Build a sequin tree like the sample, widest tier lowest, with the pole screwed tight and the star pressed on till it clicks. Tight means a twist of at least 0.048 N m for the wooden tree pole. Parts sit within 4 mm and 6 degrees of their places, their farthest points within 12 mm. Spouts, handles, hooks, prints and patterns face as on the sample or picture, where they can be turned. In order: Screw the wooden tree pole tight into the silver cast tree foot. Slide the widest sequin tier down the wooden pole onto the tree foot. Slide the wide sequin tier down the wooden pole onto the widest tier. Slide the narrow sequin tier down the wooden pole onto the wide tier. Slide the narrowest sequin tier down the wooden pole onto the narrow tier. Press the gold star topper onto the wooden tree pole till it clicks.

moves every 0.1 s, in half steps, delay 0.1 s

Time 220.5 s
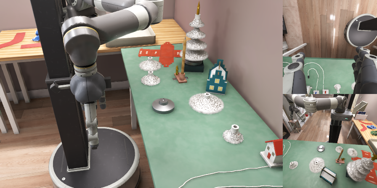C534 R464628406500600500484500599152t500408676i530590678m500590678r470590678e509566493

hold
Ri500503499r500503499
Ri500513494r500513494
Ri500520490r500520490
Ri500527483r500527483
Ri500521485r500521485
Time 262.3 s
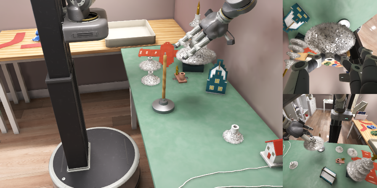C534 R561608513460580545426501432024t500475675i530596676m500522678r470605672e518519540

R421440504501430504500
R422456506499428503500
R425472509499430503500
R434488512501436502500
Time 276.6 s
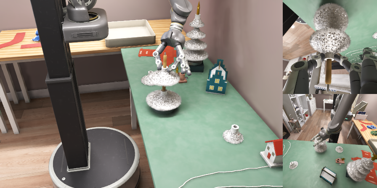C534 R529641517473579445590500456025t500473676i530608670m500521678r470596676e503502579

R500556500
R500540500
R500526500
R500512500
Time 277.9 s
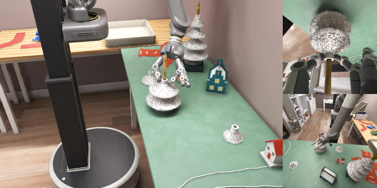C534 R529655517473579445590500456028t500471676i530608670m500523678r470596676e511513581

R511472526t500489500i500507495m500512500r500512494
R508470529t500491500i500511491m500511500r500517491
R503478541504498499500t500495500i500511491r500516490
R496490556506498498500i500509493r500514490
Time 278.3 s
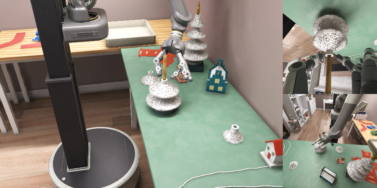C534 R531649522473579445590500456044t500464676i530613666m500531678r470606671e507508583

R487502574508498497500i500507494r500513490
R484510588511498496500r500510492
R480518596513498495500i500503498
R476522597513496494500
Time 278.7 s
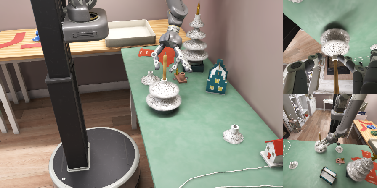C534 R529649538477583450591500458048t500463676i530623658m500534678r470622659e502504587

R477524599511496494500r500501499
R475528599511498496500
R475530595511498496500
R475532593511496496500i500502498
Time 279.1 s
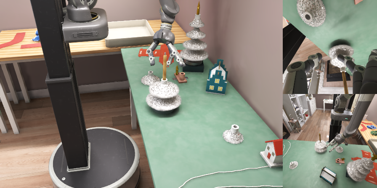C534 R523655560481588457592500460048t500463676i530623658m500534678r470624657e497503594

R475532589513496495500
R478532579513496495500
R481530563511498496500
R485530548509498497500
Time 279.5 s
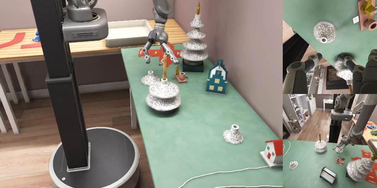C534 R518662580486592464593500463048t500463676i530623659m500534678r470624657e494506601

R489526531507498496500
R495520516
R498512505
hold
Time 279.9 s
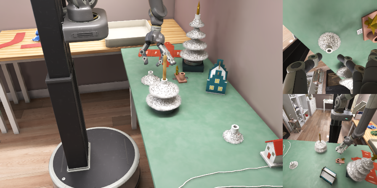C534 R515668588488594467593499464048t500463676i530623659m500534678r470624657e494509605

hold
hold
R499508496t500504500i500502498m500497500
R497518492t500504499i500501499m500495499r500499501
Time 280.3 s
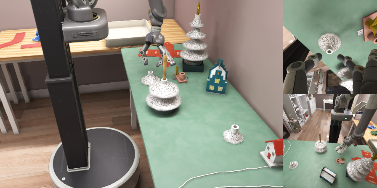C534 R515669588488594468593499464048t500463676i530623659m500534678r470624657e495509605

R494530489t500503500i500502498m500497500r500501500
R494538487503500501500t500503499i500502498m500496499r500499500
R495538487t500501500i500504496m500500501r500500499
R495536487500500500500t500504500i500503497m500496500
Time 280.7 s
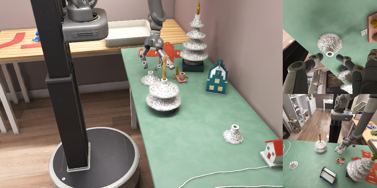C534 R514675586488594468593500464040t500467676i530622660m500530678r470624657e498514606

R497528491t500504500m500496500
R498518494t500504500m500495500r500505496
R499508496t500504500m500495500
Rt500504500m500495500
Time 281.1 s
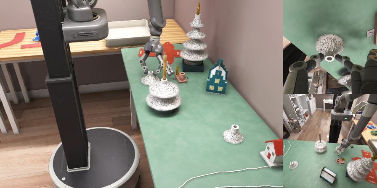C534 R514681584488594468593500464032t500470676i530621660m500526678r470620661e501520608

Rt500504500m500495500
Rt500501500m500498499
Rt500503499i500502498m500494498r500500499
Rt500506498i500498501m500489496r500496503
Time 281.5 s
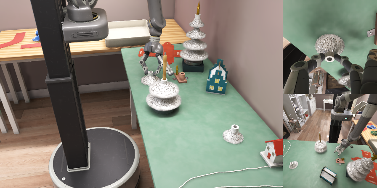C534 R514682584488594468593500464027t500473676i530621660m500523679r470623658e501520608

R500496500t500507498i500494505m500488496r500492506
R500484500t500508498i500493505m500488496r500493505e498484488
R500468500i500495504r500496503
R501448496i500496503r500499501
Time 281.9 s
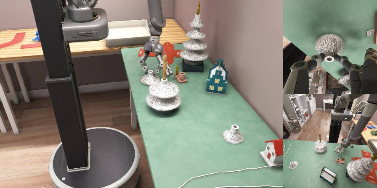C534 R514680584488594468593500464025t500473676i530613666m500522678r470610669e501518607

R502432493i500494504
R504416486500498500500i500497502r500501499
R506406481
R508402474i500499501
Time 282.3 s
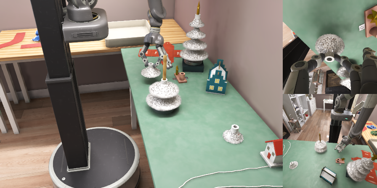C534 R514665582489594469594500465025t500474676i530607671m500522678r470608670e494505600

R510404467499496503500r500497502
R512406460r500495503
R514408455498496501500i500501499
R512412449498496501500
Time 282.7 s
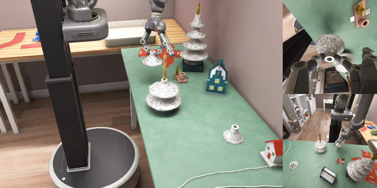C534 R516644575489594469594500467025t500474676i530607671m500522678r470606671e483489587

R515416444498496501500i500500499r500498501
R517418439498496501500i500497502r500498501
R516422435499496503500i500494503r500498501
R517426431499496503500
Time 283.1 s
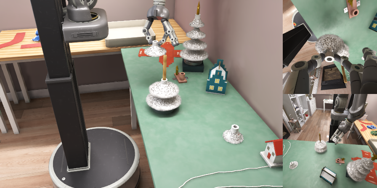C534 R520624563491594468596499470025t500474676i530606671m500522678r470603673e470478574

R517428427498496501500r500498501
R515434421498496501500i500496502r500498501
R516440418498494501500
R517448414498494501500i500496502r500498501
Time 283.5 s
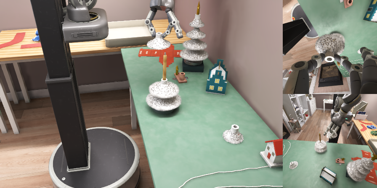C534 R523608547491594468596500474025t500474676i530600674m500522678r470601674e460473564

R515454413498494501500
R512468418498494501500
R512480424498494501500
R510498437
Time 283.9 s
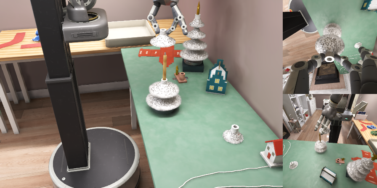C534 R526598528493594468598500478025t500474676i530597676m500522678r470599675e455471558

R507512453497496499500i500498500r500499500
R504518473
R500520487i500499500r500498500
R501512496r500497501
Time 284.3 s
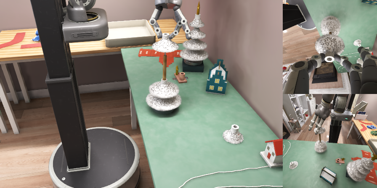C534 R528600517494594467598500481025t500474676i530595676m500522678r470598675e458472557

hold
hold
R498500501
R500502500
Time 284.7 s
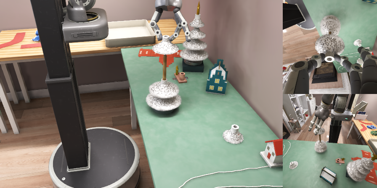C534 R528601516494594467598500481025t500474676i530595676m500522678r470595676e459472557

R500510500
R500520500501500502500
R500526500
R502528499
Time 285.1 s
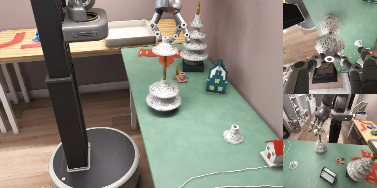C534 R528604516493594467598500481025t500474676i530595676m500522678r470595676e461473558

R500530500
R500532500
R500540500
R500548500
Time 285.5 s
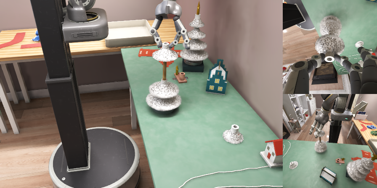C534 R528611516493594467598501481025t500474676i530595676m500522678r470595676e467475559

R500558500
R500568500
R500572500
R500568500
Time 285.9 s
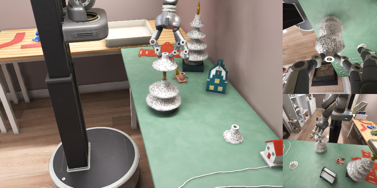C534 R528624516493594467598501481025t500474676i530595676m500522678r470595676e478480561

R498558501
R498548501
R500534500
R500522500
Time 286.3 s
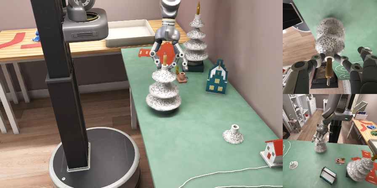C534 R528637516493594467598501481025t500474676i530595676m500522678r470595676e489487563

R500510500
hold
hold
Rt500506498m500492498
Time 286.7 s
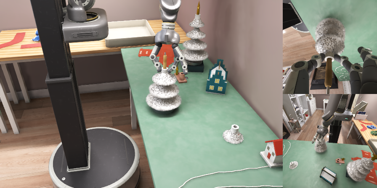C534 R528640516493594467598501481025t500474676i530595676m500522678r470595676e492488563

R500500500t500502499m500497499
R498498501t500499500m500501500
R500496500
R500484500t500498500m500501500
R500468500t500497500m500502500
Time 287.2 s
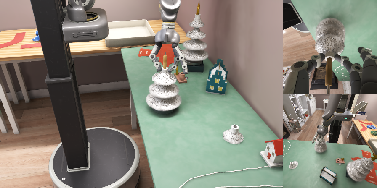C534 R528639516493594467598501481028t500472676i530595676m500524678r470595676e491488563

R500446500t500491500i500507497m500509500r500507497
R500430500i500516491m500510500r500516491
R500420500i500517490r500517490
R500420500i500516490r500516489
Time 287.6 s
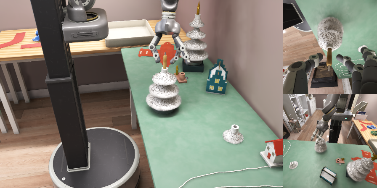C534 R528626516494594467598500481044t500465676i530605671m500532678r470606671e482482561

R505430496i500512491r500514490
R514444491498498501500i500510492r500510492
R530462481496492499500i500508494r500507495
R544478474493486498500
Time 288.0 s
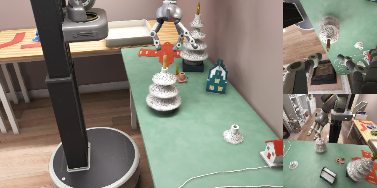C534 R530612515495594466599499483048t500463676i530621660m500534678r470622659e469476559

R561494462489482499500
R577510453489480498500
R584526450489480498500
R584536450489482498500
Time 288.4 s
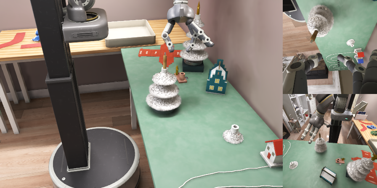C534 R545612506501591459600498497048t500463676i530625657m500534678r470624657e476479559

R583544451489482498500
R581550451490484497500
R579556452490484497500
R575560453490484495500
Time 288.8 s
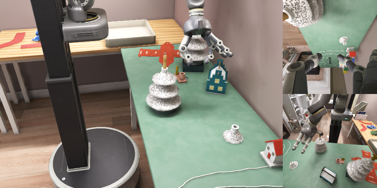C534 R564622495506588453600498509048t500463676i530625657m500535678r470624657e494490559

R572564456490484495500
R569566455490486497500
R565572457489486499500
R562578458489486498500
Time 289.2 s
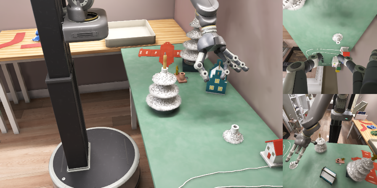C534 R580636485512584448598498520048t500463676i530625657m500535678r470624657e510505557

R557580457490486497500
R552582459491486499500
R542584462493488498500
R533582468495492498500
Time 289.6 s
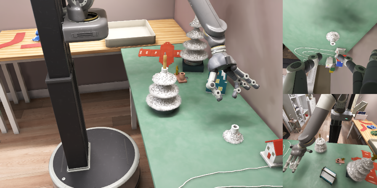C534 R592654475517581443596500530048t500463676i530625657m500535678r470624657e522525554

R523570475495494498500
R514558480
R510542486
R505530490
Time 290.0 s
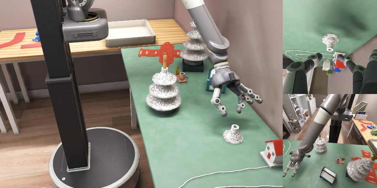C534 R597668470519579442595501532048t500463676i530625657m500535678r470624657e528541551

R501514496
hold
hold
hold
